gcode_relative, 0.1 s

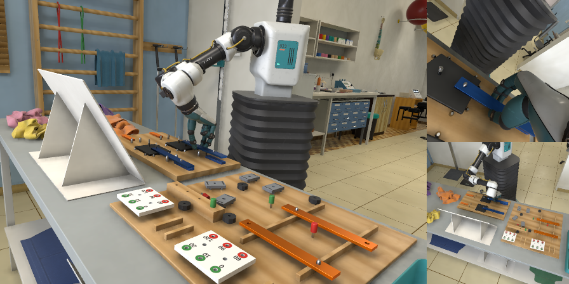R 316 -368 51, 2 2 -100, -50 87 0, 19, tips 16 29 124, 24 62 126, 6 63 125, -10 43 56, -22 42 51. Base. Camera 1314 -513 315, -95 18 -24, 17 98 7

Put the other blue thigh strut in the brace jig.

G91 G1 X-0.3 Y-0.2 Z-2.9 A0.0 B0.0 C0.0 S3.6
